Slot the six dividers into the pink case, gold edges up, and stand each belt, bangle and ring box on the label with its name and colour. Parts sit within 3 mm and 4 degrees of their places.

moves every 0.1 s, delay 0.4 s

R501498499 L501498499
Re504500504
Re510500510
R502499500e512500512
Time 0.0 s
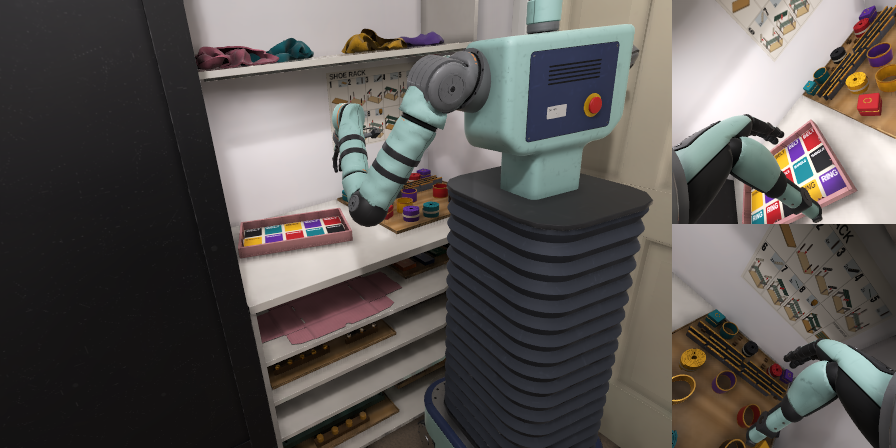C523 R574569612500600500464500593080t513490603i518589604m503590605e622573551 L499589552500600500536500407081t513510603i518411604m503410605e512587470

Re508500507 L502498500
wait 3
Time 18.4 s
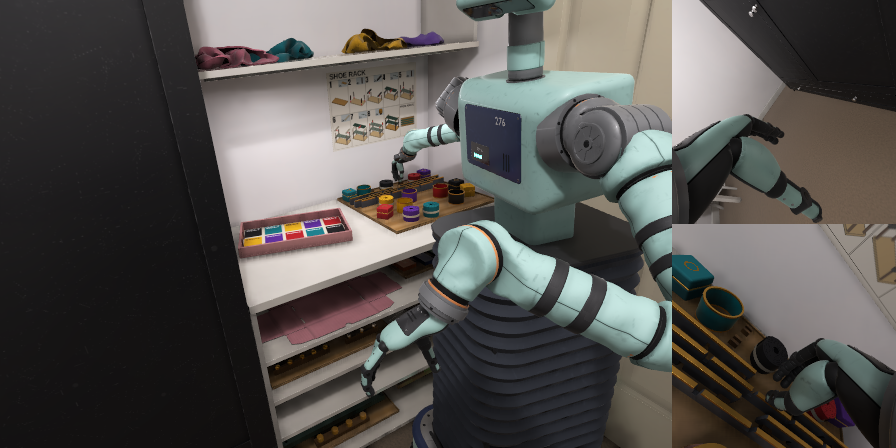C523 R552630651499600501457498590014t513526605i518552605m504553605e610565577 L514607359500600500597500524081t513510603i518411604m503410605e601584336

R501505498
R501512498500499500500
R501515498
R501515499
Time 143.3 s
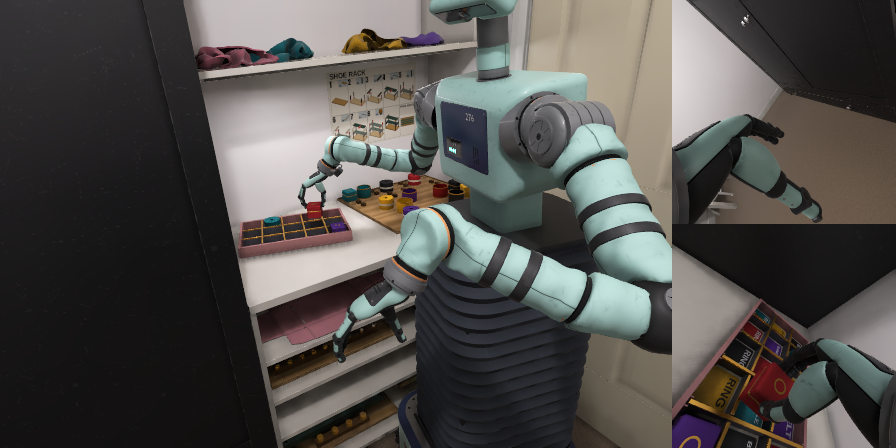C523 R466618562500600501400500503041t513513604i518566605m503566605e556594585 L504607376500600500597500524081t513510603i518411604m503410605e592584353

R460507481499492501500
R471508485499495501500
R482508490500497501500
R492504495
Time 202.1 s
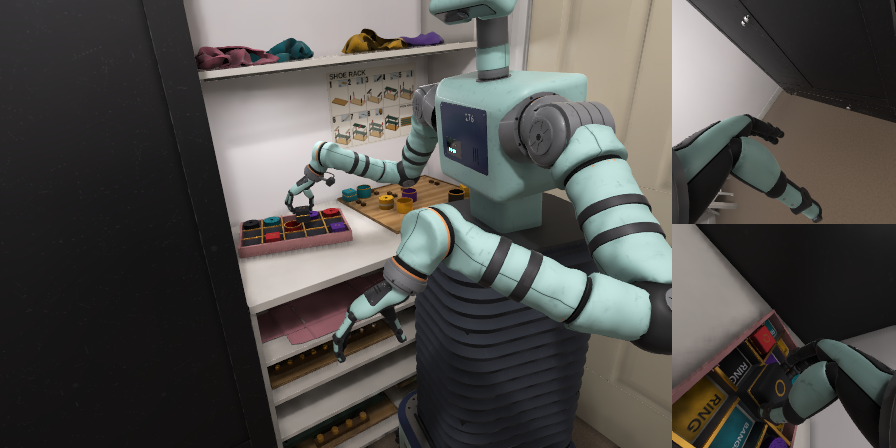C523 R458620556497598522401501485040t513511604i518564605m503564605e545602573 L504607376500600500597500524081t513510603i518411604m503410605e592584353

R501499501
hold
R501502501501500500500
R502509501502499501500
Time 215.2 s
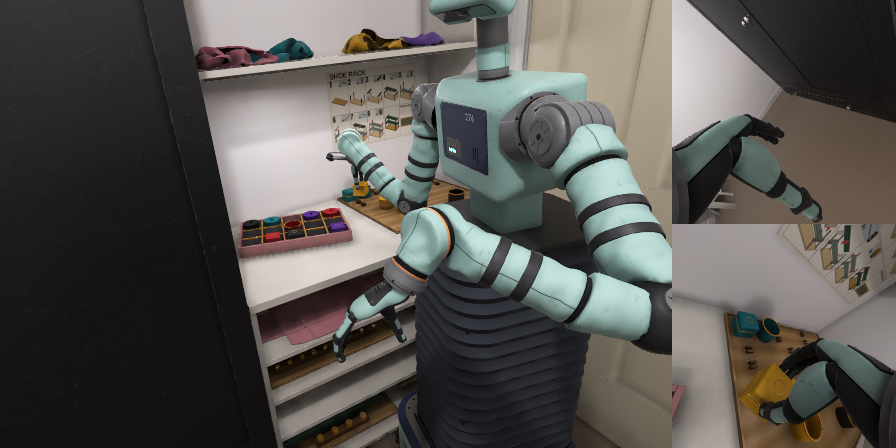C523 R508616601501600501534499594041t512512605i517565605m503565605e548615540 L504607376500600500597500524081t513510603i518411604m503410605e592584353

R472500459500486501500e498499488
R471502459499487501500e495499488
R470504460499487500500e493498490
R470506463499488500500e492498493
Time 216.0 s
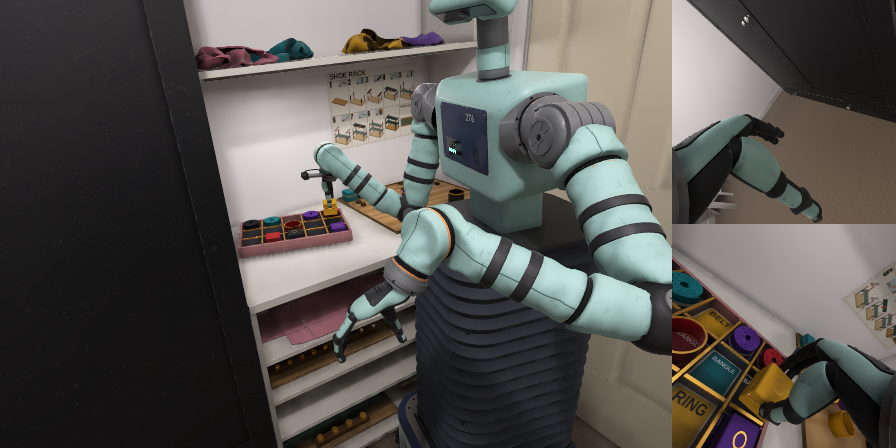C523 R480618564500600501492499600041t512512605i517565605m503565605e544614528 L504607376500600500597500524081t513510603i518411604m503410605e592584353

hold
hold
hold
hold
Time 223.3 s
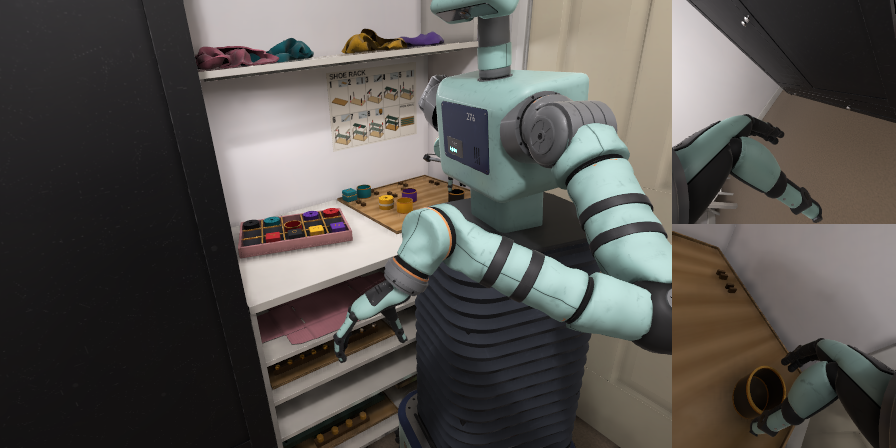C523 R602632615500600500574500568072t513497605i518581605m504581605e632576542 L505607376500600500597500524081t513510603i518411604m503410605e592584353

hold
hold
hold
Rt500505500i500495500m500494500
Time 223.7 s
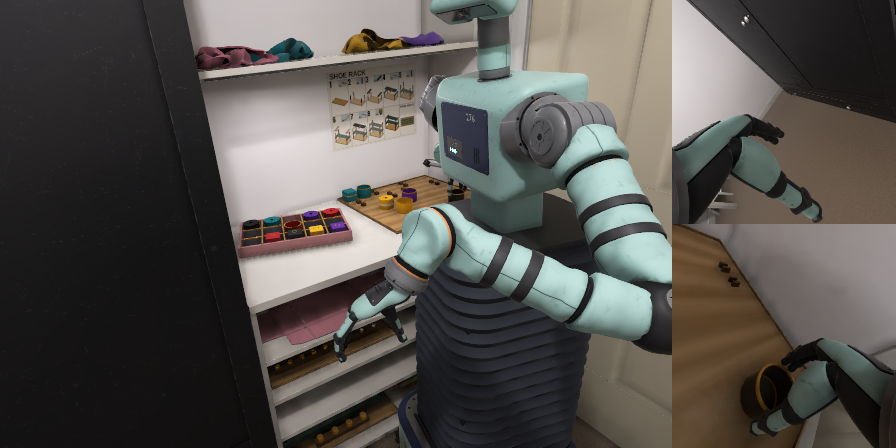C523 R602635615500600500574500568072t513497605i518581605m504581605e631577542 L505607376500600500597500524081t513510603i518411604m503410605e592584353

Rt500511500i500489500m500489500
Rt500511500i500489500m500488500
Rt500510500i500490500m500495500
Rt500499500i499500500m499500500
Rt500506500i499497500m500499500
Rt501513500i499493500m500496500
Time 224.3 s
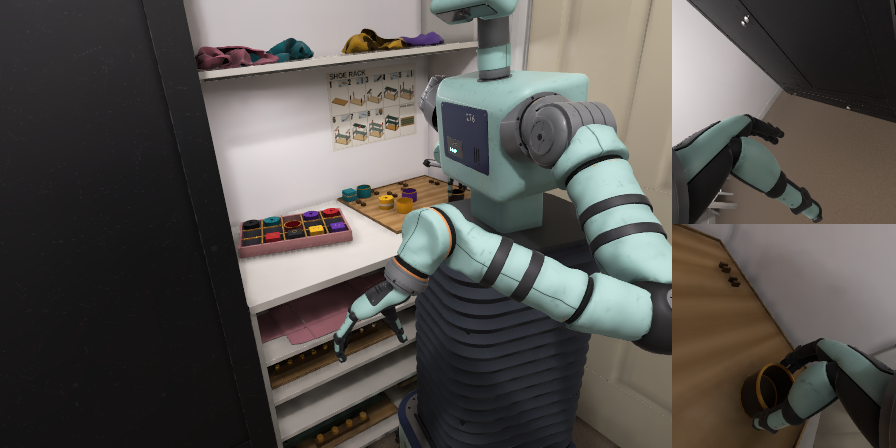C523 R602635615500600500574500568056t513504605i518573606m504573605e631577542 L505607376500600500597500524081t513510603i518411604m503410605e592584353

Rt501518499i500490499m500494499
hold
Rt500517498i500489499m500493499
R500495500
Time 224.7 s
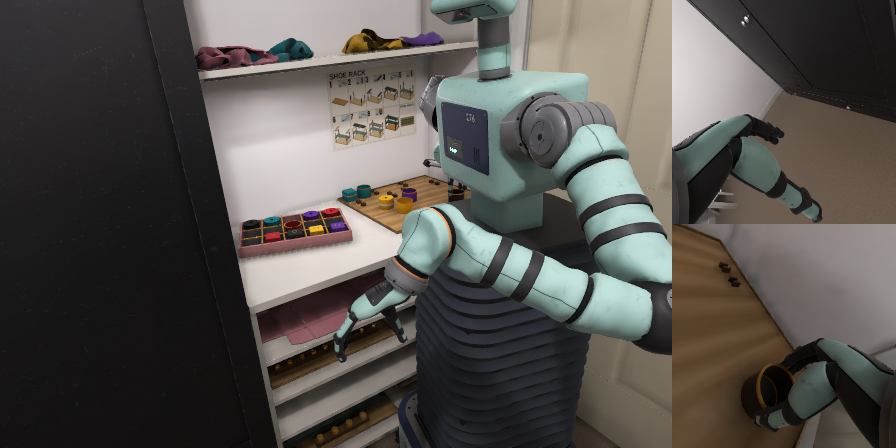C523 R602635615500600500574500568053t513506605i518572605m503572605e631577542 L505607376500600500597500524081t513510603i518411604m503410605e592584353

R500486500
R499475500
R498465501500499500500
R487464501500495500500e500499503
R470472501499489500500e494507510
R458482502500484500500
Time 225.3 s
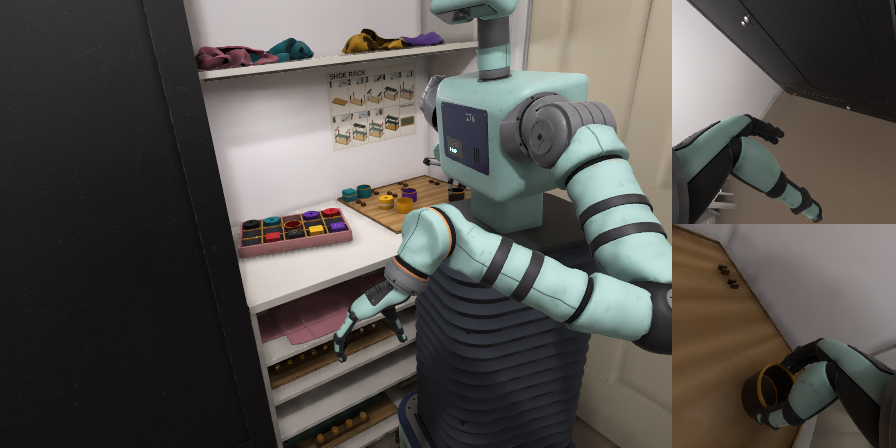C523 R602631615500600500574500568053t512506604i518571605m503572605e633575542 L505607376500600500597500524081t513510603i518411604m503410605e592584353

R454492502500482500500
R454497501500483500500
R454498500500483500500
R454499499500482500500
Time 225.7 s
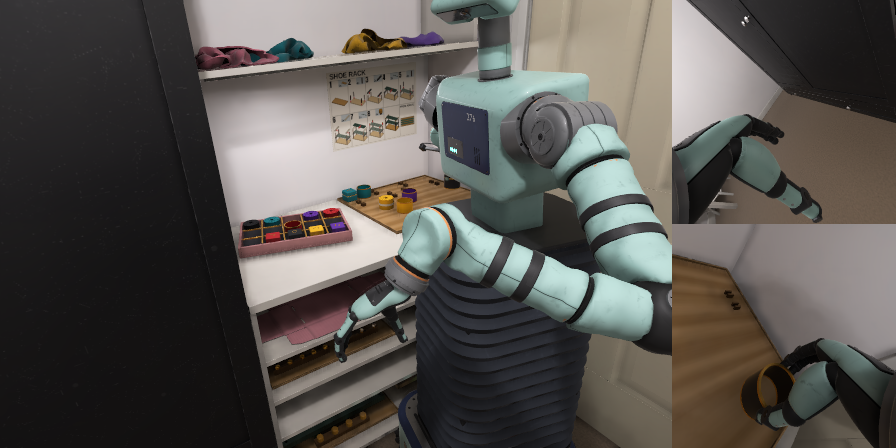C523 R593618615500600500565500576053t512506604i518571605m503572605e631576547 L505607376500600500597500524081t513510603i518411604m503410605e592584353

R454499498500482500500
R456499496500482501500e485505523
R456498494500482501500e485504523
R457498492500482501500e483505521
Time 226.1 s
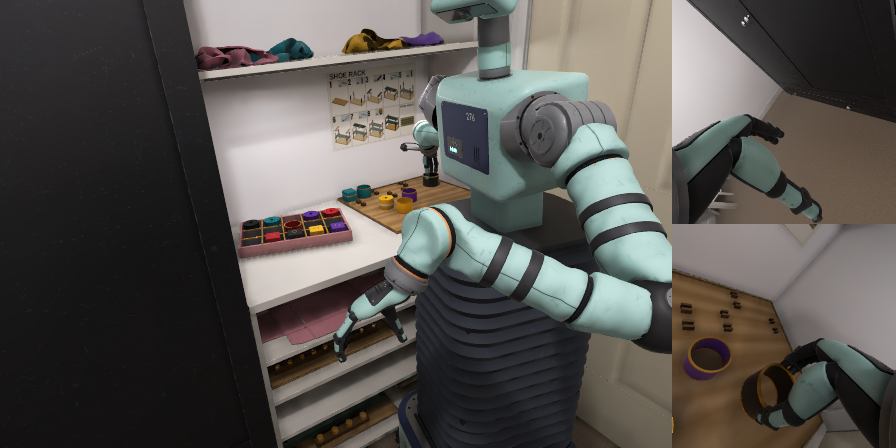C523 R572617615500600500542500591053t512506604i518571605m503572605e625580557 L504607376500600500597500524081t513510603i518411604m503410605e592584353

R458498491500482500500e480505521
R458499489500483500500e480505521
R459499486499483501500e480505518
R460498484499482501500
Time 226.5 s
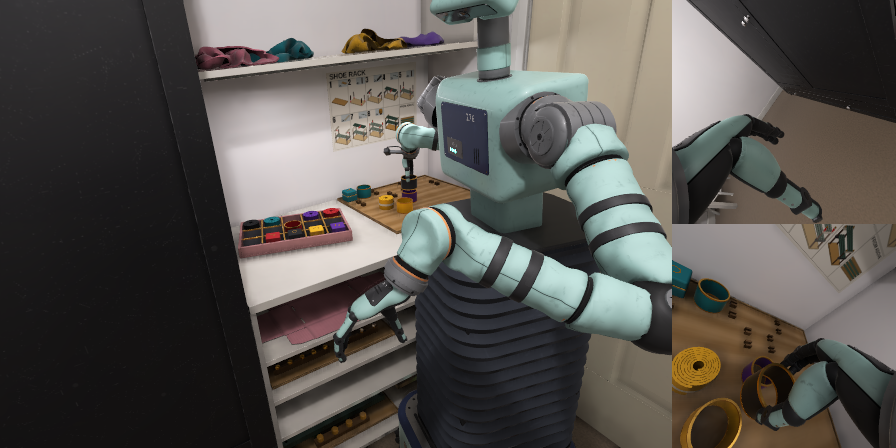C523 R552617613500600501515499599053t512506604i518571605m503572605e618583567 L504607376500600500597500524081t513510603i518411604m503410605e592584353

R461498481500482500500
R463499478500482500500
R464499476500482501500
R464499473499483501500e475505513
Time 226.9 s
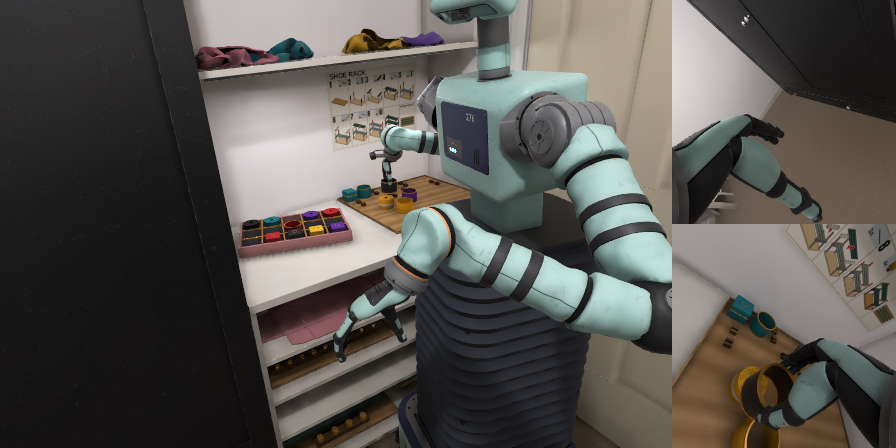C523 R533617607500600500488500599053t512506604i518571605m503572605e608585576 L504607376500600500597500524081t513510603i518411604m503410605e592584353

R464498471499482500500
R464499470500482500500
R463501470500482501500
R462503470499483501500
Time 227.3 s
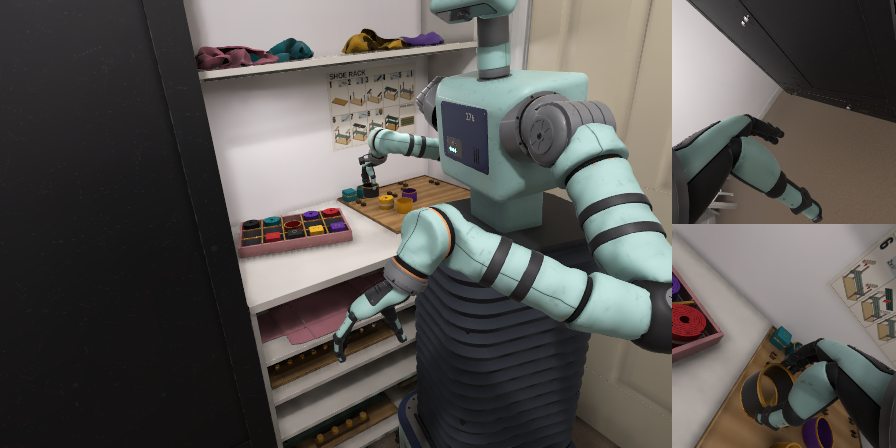C523 R516617597500600501461499592053t512506604i518571605m503572605e597588582 L504607376500600500597500524081t513510603i518411604m503410605e592584353

R462506472499485500500
R467508478499489500500e468506503
R476509485499494501500e478504501
R487507492499497501500
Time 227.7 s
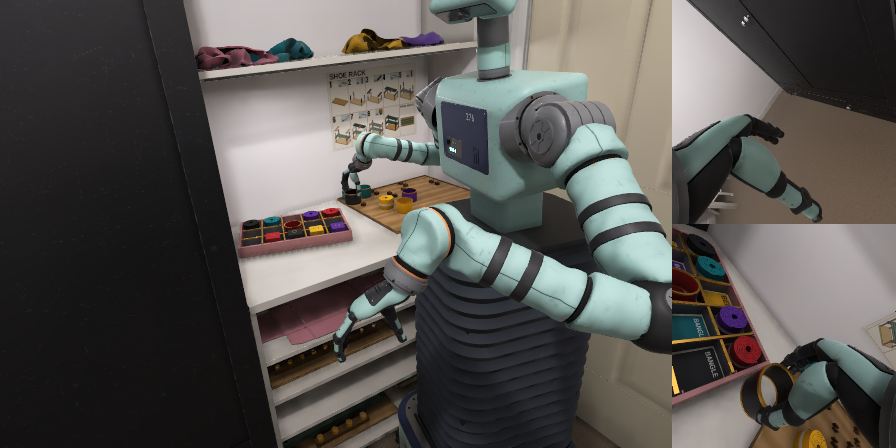C523 R499618583500600501437499578053t512506604i518571605m503572605e582592585 L504607376500600500597500524081t513510603i518411604m503410605e592584353

hold
R501498500
R501498500
hold
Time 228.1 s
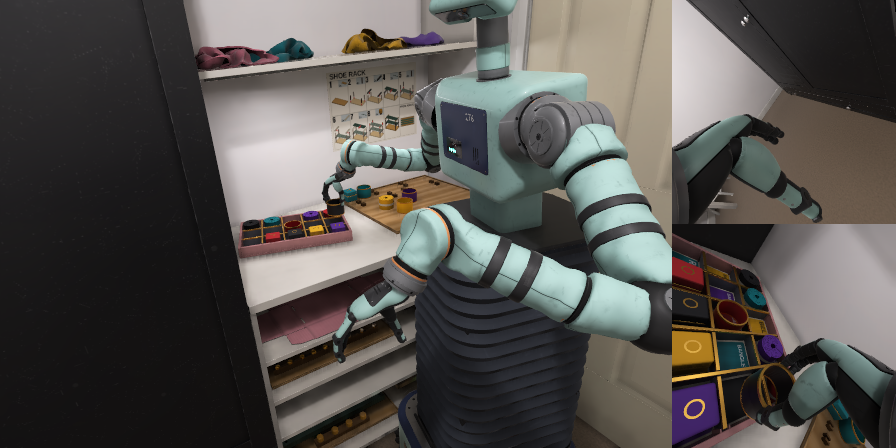C523 R486622574500600500427500568053t512506604i518571605m503572605e571594585 L504607376500600500597500524081t513510603i518411604m503410605e592584353

hold
hold
R502498500
R503498500
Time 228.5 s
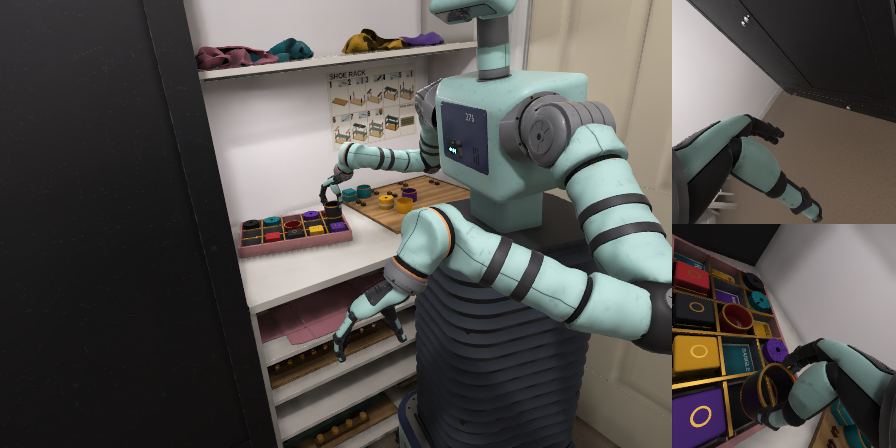C523 R486622574500600500427500568053t512506604i518571605m503572605e571594585 L504607376500600500597500524081t513510603i518411604m503410605e592584353

hold
hold
hold
R500507500501500500500
R500516499
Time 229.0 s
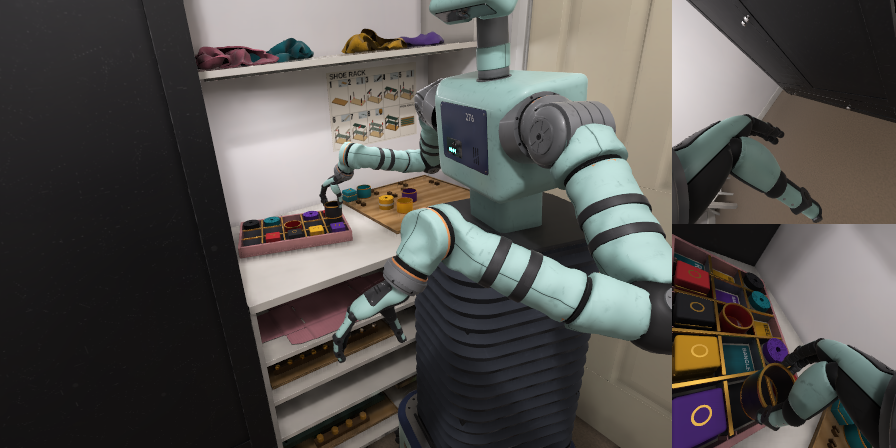C523 R486622574500600500427500568053t512506604i518571605m503572605e572594585 L504607376500600500597500524081t513510603i518411604m503410605e592584353

R501520499
R501520500
R501515500
R501509500
R501504501
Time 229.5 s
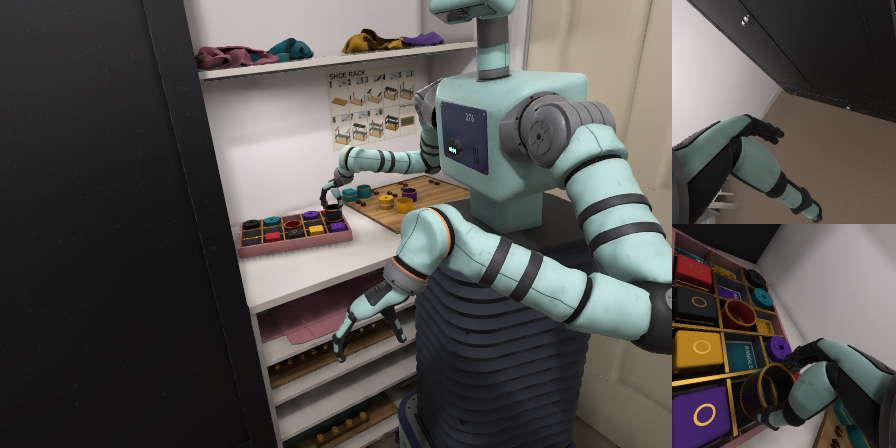C523 R486627574500600501427499568053t512506604i518571605m503572605e573595584 L504607376500600500597500524081t513510603i518411604m503410605e592584353

R501500500
hold
hold
Rt501513500i499492500m501495500
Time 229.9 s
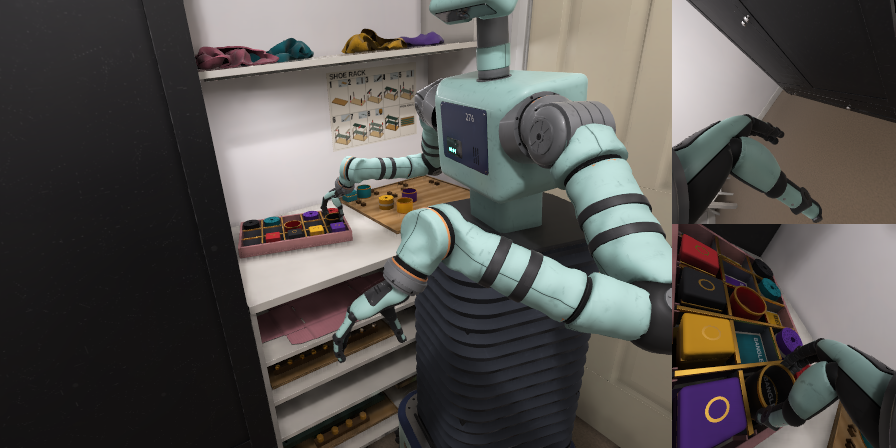C523 R486634574500600501427499568053t512506604i518571605m503572605e573595584 L504607376500600500597500524081t513510603i518411604m503410605e592584353

Rt500504500i500497500m500498500
R501499500t500499500i500501500m500501500
Rt500499500i500501500
Rt500499500i500502500m500502500
Rt500498500i500503500m500503500
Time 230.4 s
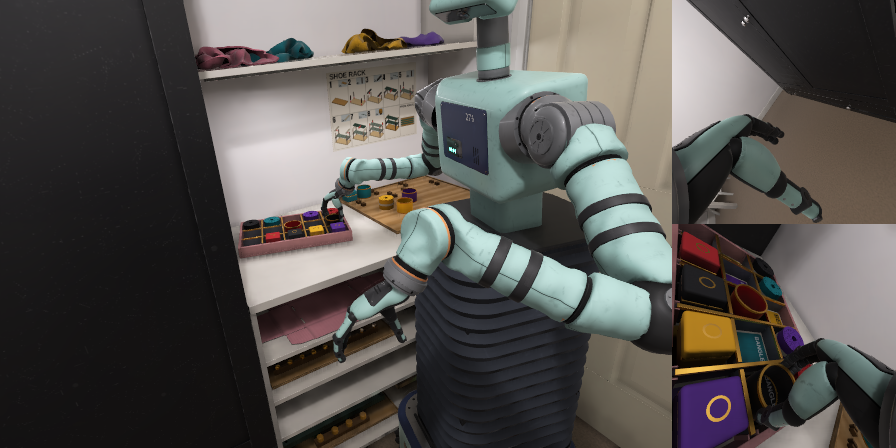C523 R486634574500600501427499568053t512506605i518572605m503572605e573595584 L504607376500600500597500524081t513510603i518411604m503410605e592584353

Rt500495500i500506500m500506500
Ri500506500
hold
hold
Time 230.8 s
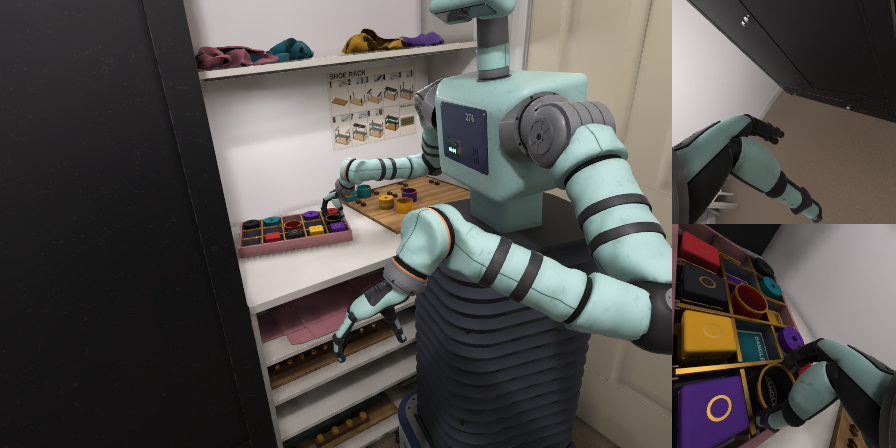C523 R486634574500600501427499568058t512503604i518574605m503574605e574596583 L504607376500600500597500524081t513510603i518411604m503410605e592584353

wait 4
R501498500
R501494500
R501490500
R501488500e497497503
R501488500
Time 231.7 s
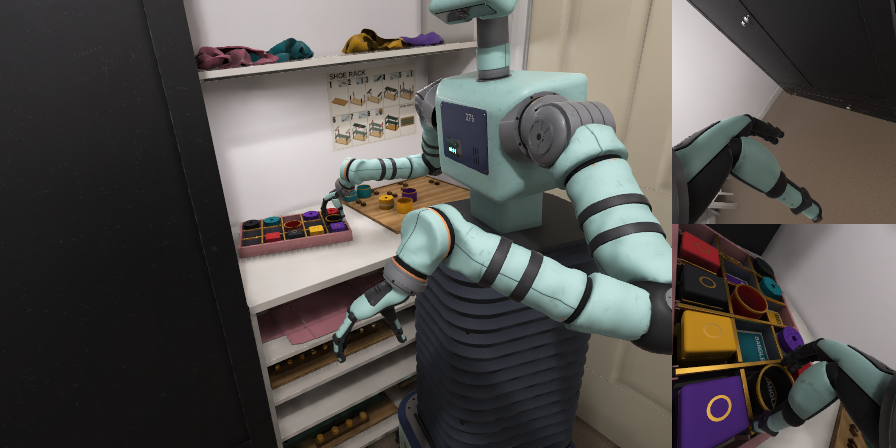C523 R486634574500600501427499568068t512499604i518580605m503579605e574596584 L504607376500600500597500524081t513510603i518411604m503410605e592584353

R501492500
hold
hold
R503499508500503500500t500498500i500502500m500502500
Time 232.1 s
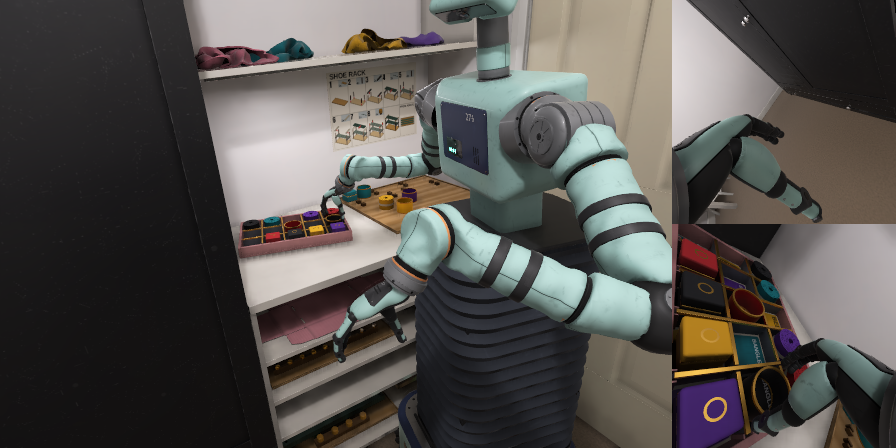C523 R486630573500600501427499568068t512499604i518580605m503579605e573595584 L504607376500600500597500524081t513510603i518411604m503410605e592584353

R507498517500507500500
R512497528500511500500m500502500
R516496537500514500500
R518496542500516500500
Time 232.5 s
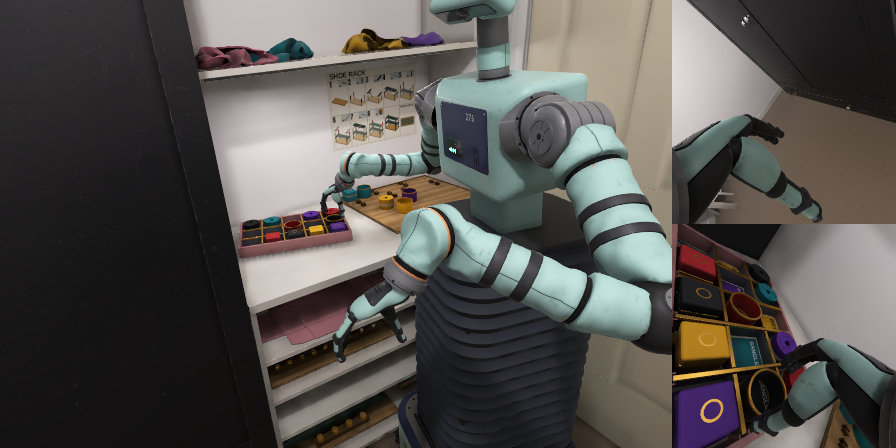C523 R486629574500600501427499568068t512498604i518580605m503579605e573595584 L504607376500600500597500524081t513510603i518411604m503410605e592584353

R519497544501518500500e512494503
R519496544501518500500
R518496544500518500500
R518497545500518500500
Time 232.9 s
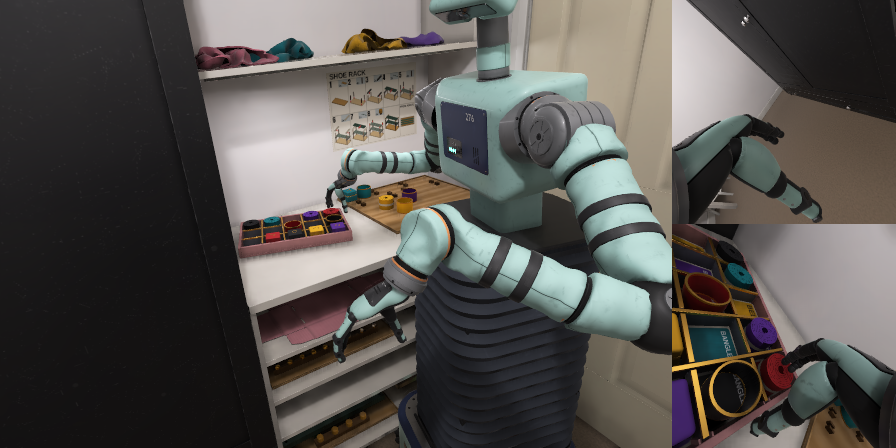C523 R492629588500600500441500580072t512497604i518582605m503581605e579593585 L504607376500600500597500524081t513510603i518411604m503410605e592584353

R519497545501518500500
R519496545501518500500e501495504
R519496544501518500500e499494506
R519498546501518500500
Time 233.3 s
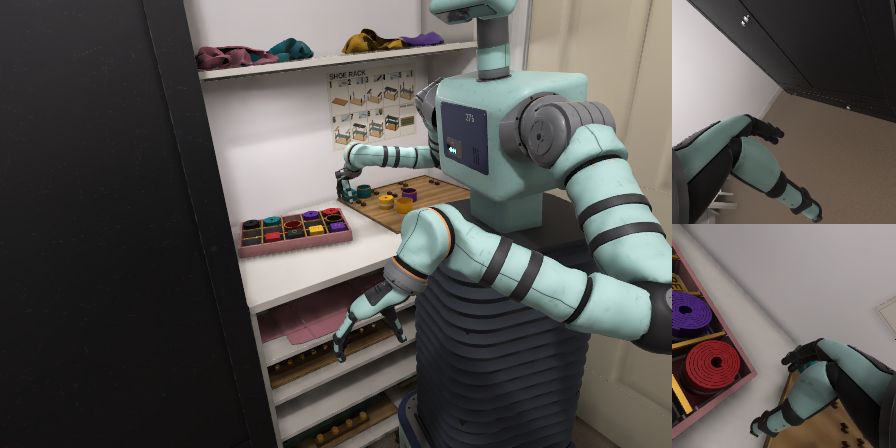C523 R499628608500600500465500594072t512497604i518582605m503581605e582591586 L504607376500600500597500524081t513510603i518411604m503410605e592584353

R519499547501517500500
R518500545500515500500
R517503542501513500500
R514504533501509500500
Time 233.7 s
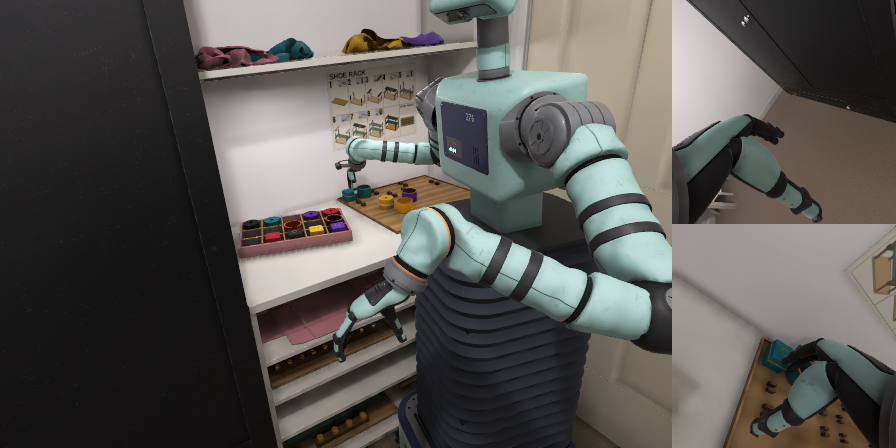C523 R508627628500600500492500600072t512497604i518582605m503581605e582589588 L504607376500600500597500524081t513510603i518411604m503410605e592584353

R510504522501505500500
R505502511
hold
hold
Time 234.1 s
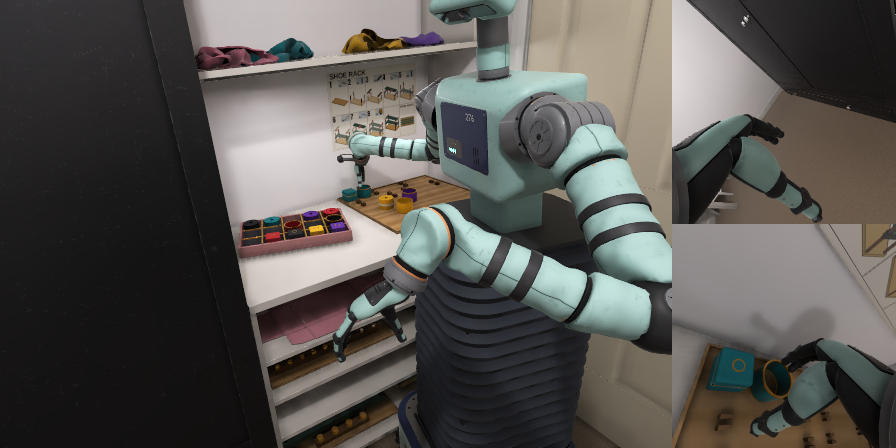C523 R515628647500600499514501599072t512497604i518582605m503581605e579587591 L504607376500600500597500524081t513510603i518411604m503410605e592584353

hold
hold
hold
R500499499
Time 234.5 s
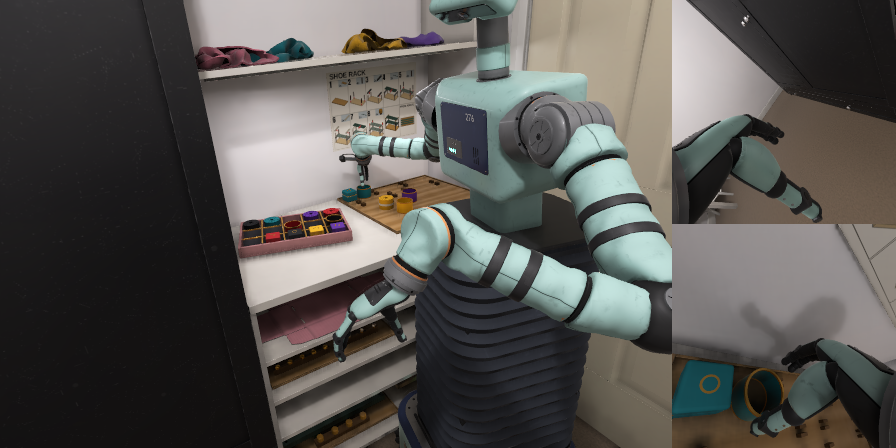C523 R517629652500600500517500599072t512497604i518582605m503581605e578586591 L504607376500600500597500524081t513510603i518411604m503410605e592584353

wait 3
R500505500
R500511500
R500511500
R501508500
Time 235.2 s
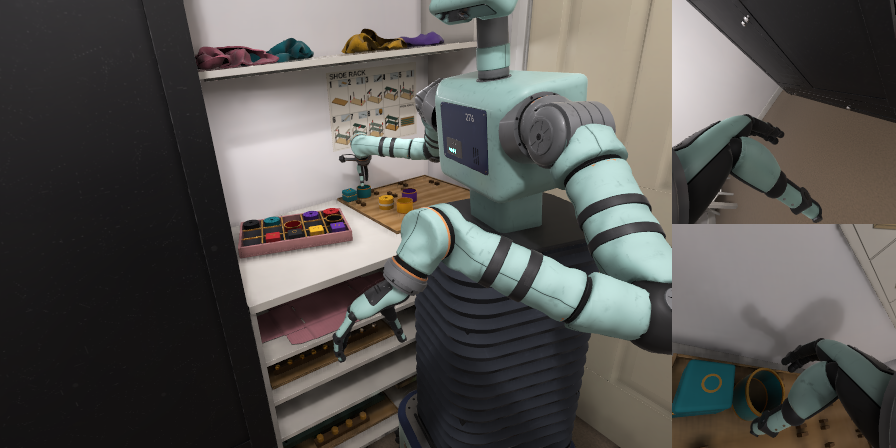C523 R517630652500600500517500599072t512497604i518582605m503581605e578586591 L504607376500600500597500524081t513510603i518411604m503410605e592584353

R501504500
hold
hold
hold
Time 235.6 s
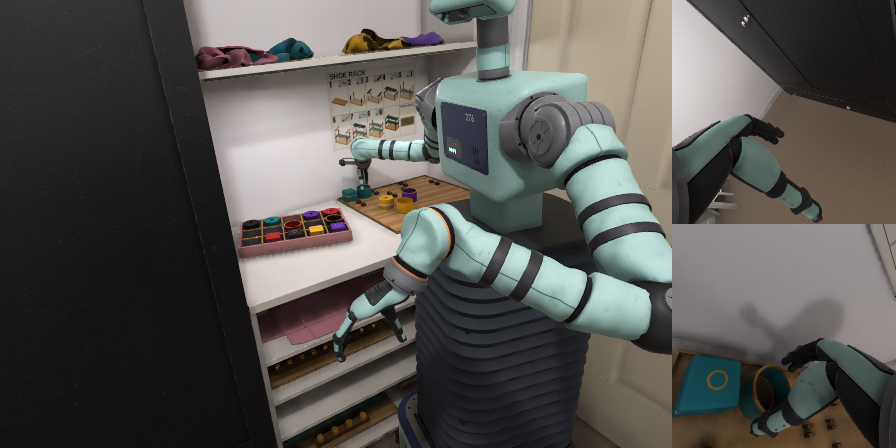C523 R516634652500600500517500599072t512497604i518582605m503581605e577587590 L504607376500600500597500524081t513510603i518411604m503410605e592584353

hold
R501498500
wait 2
Rt501506500i500494500m500495500
R502499500t501512500i500489500m500489500
Rt500512500i500488500m500488500
Rt500501500i499500500m500499500
Rt500505500i499498500m500501500
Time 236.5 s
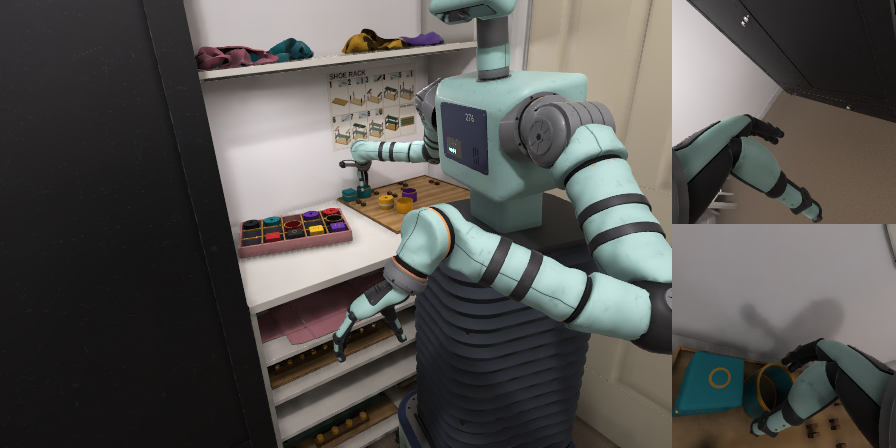C523 R516635652500600500517500599070t512498604i518581605m503581605e577587590 L504607376500600500597500524081t513510603i518411604m503410605e592584353

Rt501512500i499494500m500499499
Rt501517499i500490500m500495499
R500497500i500490500
R500489500t500516498i500487499m500493499e502495503
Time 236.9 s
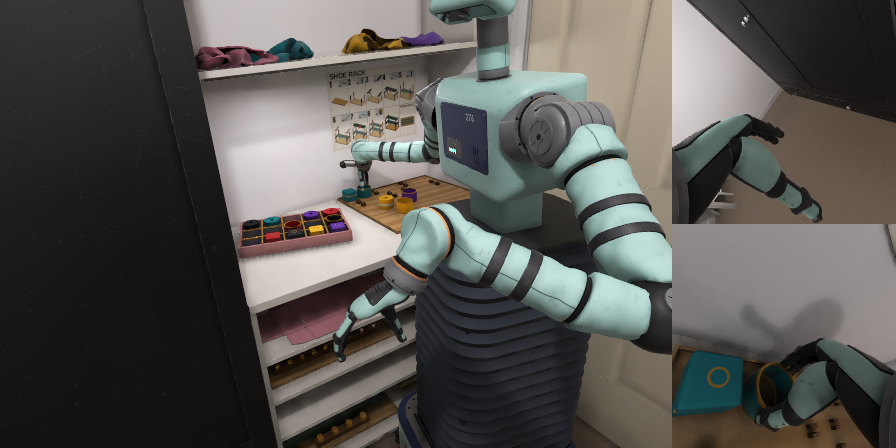C523 R517635652500600500517500599057t513504605i518574606m503574605e578587590 L504607376500600500597500524081t513510603i518411604m503410605e592584353

R501480499e503493505
R500469497e504492505
R497461493500497500500
R489467479500491500500
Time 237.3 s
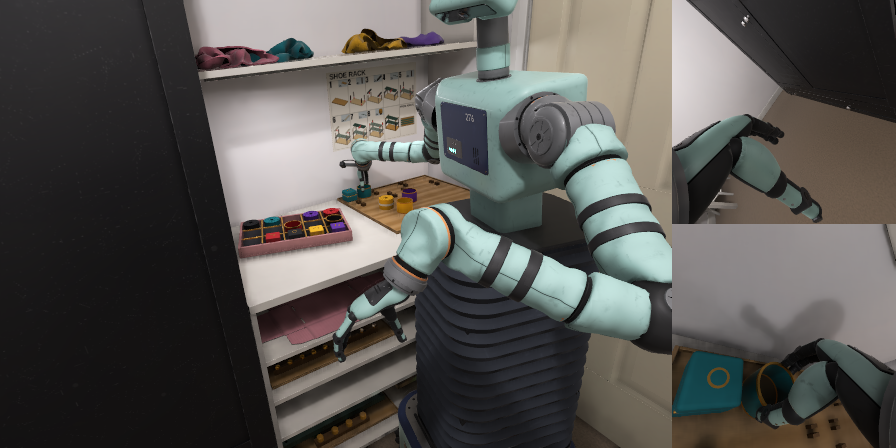C523 R517634652500600500517500599053t513507605i518573605m503573605e578587591 L504607376500600500597500524081t513510603i518411604m503410605e592584353

R480479466500486500500
R476489459499483500500
R474495457499482500500
R474498457500481500500
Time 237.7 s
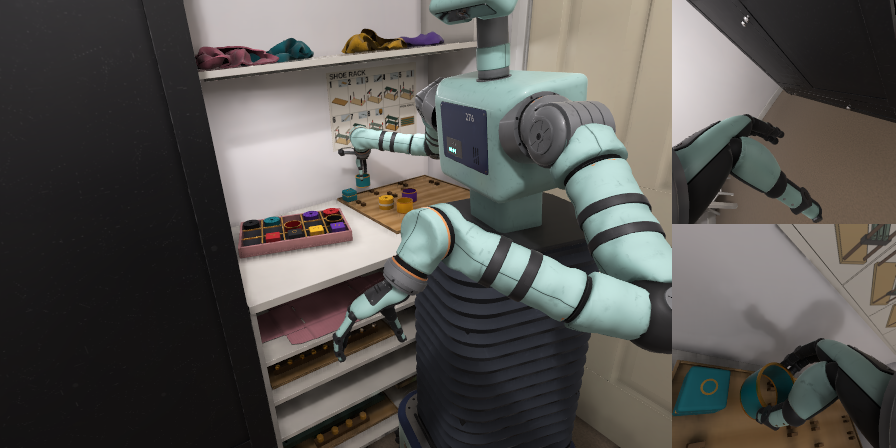C523 R514620647500600501510499599053t512507604i518572605m503572605e580584592 L504607376500600500597500524081t513510603i518411604m503410605e592584353

R475499458499481500500
R475499458499482500500
R475499457500482500500e492501501
R475499457499481500500
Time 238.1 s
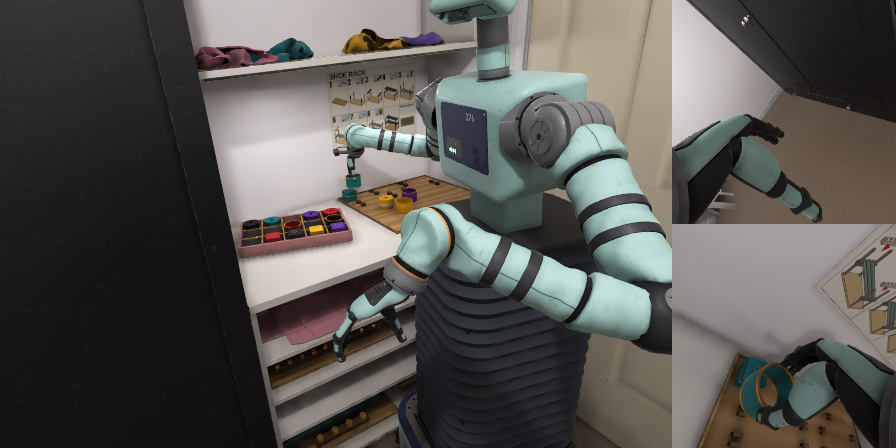C523 R503617629500600501483499599053t512506604i518572605m503572605e580586591 L504607376500600500597500524081t513510603i518411604m503410605e592584353

R475499457499481501500t502517499m501495500
R475499457499482501500
R474499457499482500500
R473500456499482500500
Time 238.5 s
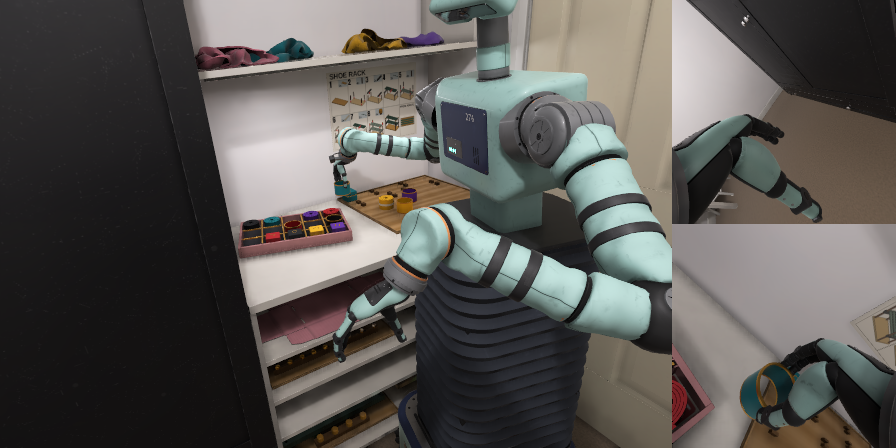C523 R492617610501600501456500590053t512506604i518572605m503572605e576587591 L504607376500600500597500524081t513510603i518411604m503410605e592584353

R474502456500482500500
R474504457500483501500
R476506459499486501500
R482507468499491500500
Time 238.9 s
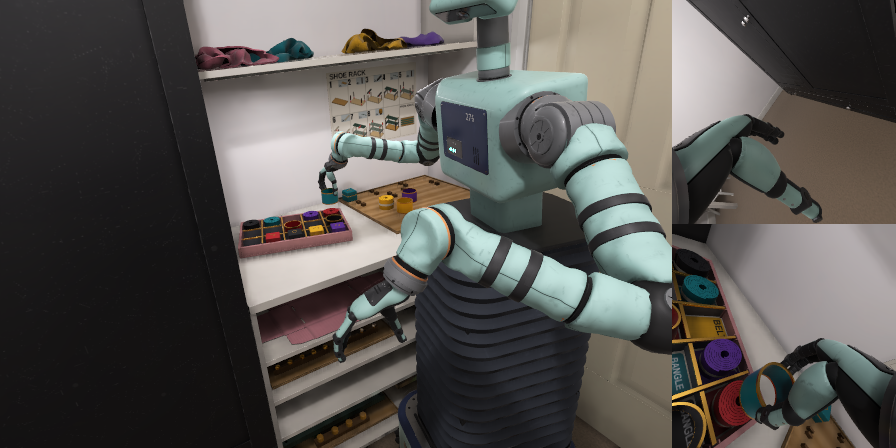C523 R480618591500600501433500575053t513506605i518572605m504572605e567589590 L504607376500600500597500524081t513510603i518411604m503410605e592584353

R488506479499495500500
R494503490
R499500497
hold
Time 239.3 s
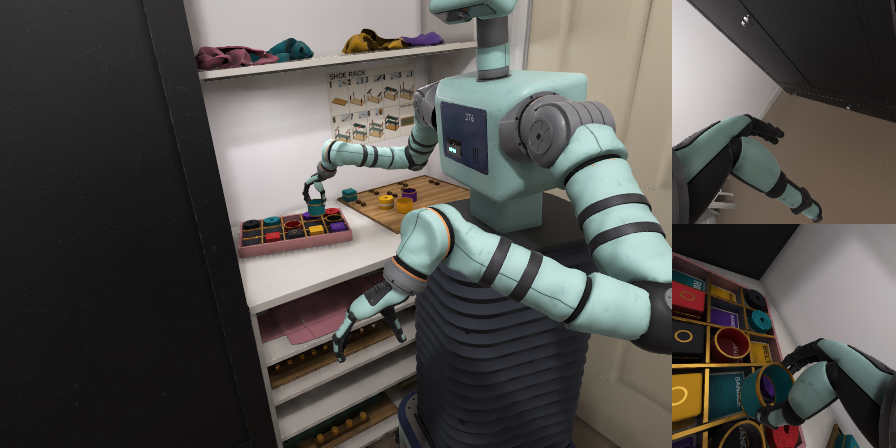C523 R470621574500600501420500559053t513506605i518572605m504572605e557592587 L504607376500600500597500524081t513510603i518411604m503410605e592584353

hold
R501499500
hold
R501499500
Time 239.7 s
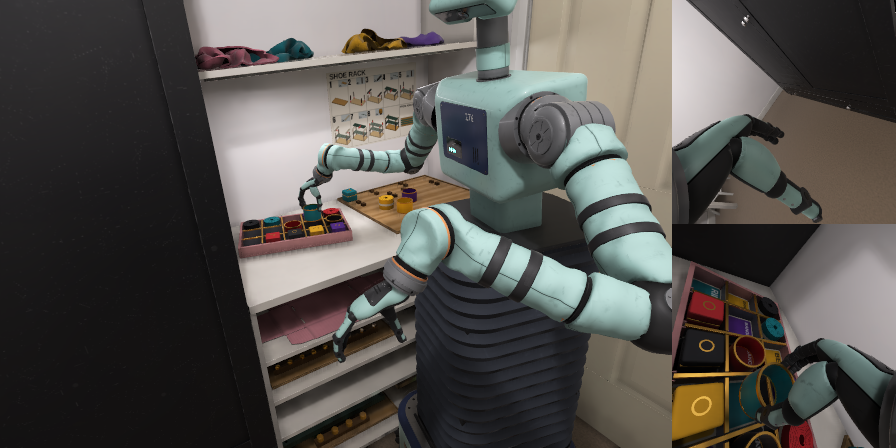C523 R469622571500600500419500558053t513506605i518572605m504572605e555593586 L504607376500600500597500524081t513510603i518411604m503410605e592584353

hold
R501499501
hold
R501499500
hold
R501503500
R502511499
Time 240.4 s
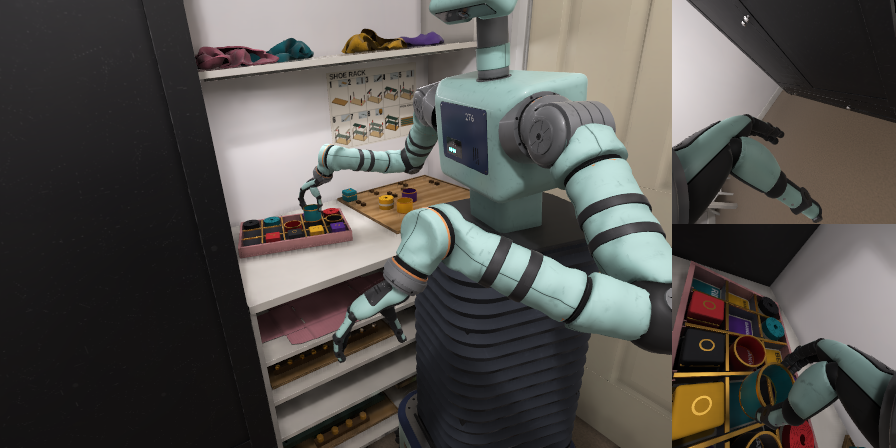C523 R469622571500600500419500558053t513506605i518572605m504572605e555593586 L504607376500600500597500524081t513510603i518411604m503410605e592584353

R502517499e504501500
R501520500501499500500
R501518500
R501512500500500500500
R501506500
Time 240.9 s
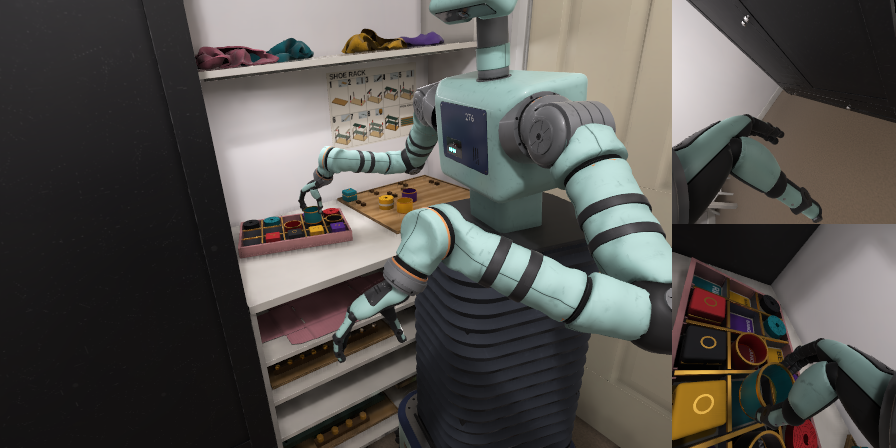C523 R469626571500600500419500558053t513506605i518572605m504572605e556594586 L504607376500600500597500524081t513510603i518411604m503410605e592584353

hold
R501499500
hold
hold
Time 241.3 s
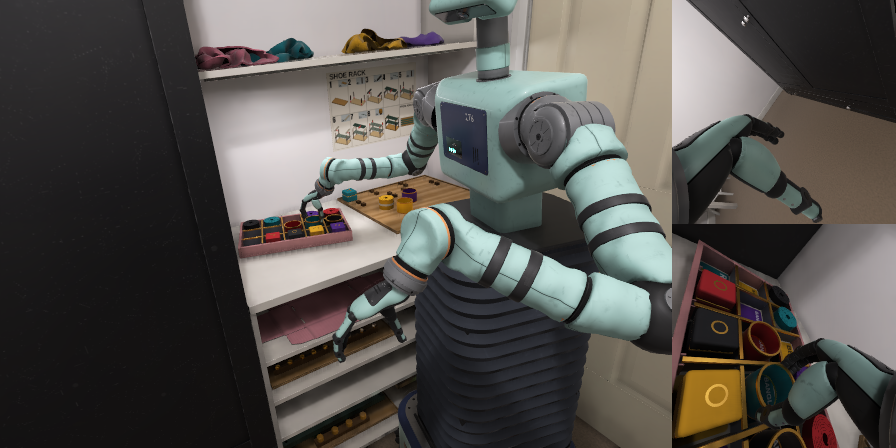C523 R469634571500600501418500557053t513506605i518572605m504572605e557595585 L504607376500600500597500524081t513510603i518411604m503410605e592584353

hold
hold
hold
R501497500
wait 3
R501500500t500509500i499494500m500497500
R501501500t501500500i500499500m500499500
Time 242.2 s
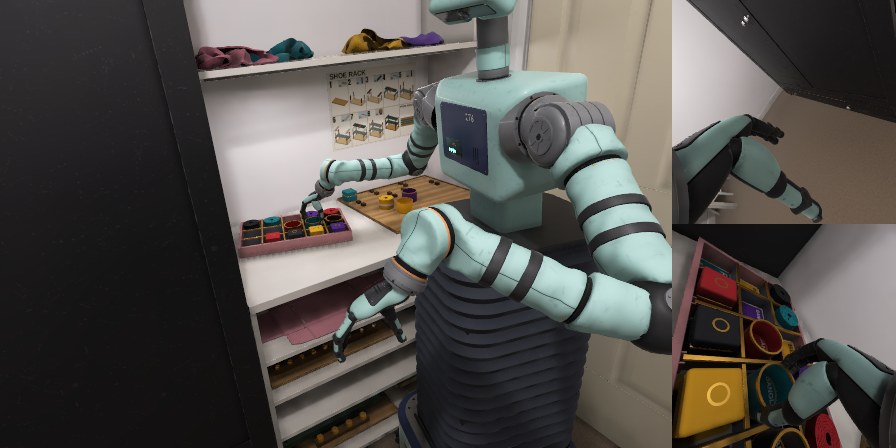C523 R469634571500600501418500558053t513506605i518572605m504572605e557595585 L504607376500600500597500524081t513510603i518411604m503410605e592584353

Rt500499500i500501500m500501500
Rt500499500i500502500m500502500
Rt500499500i500503500m500503500
Rt500498500i500503500m500503500
R501494501t500495500i500505500m500506500
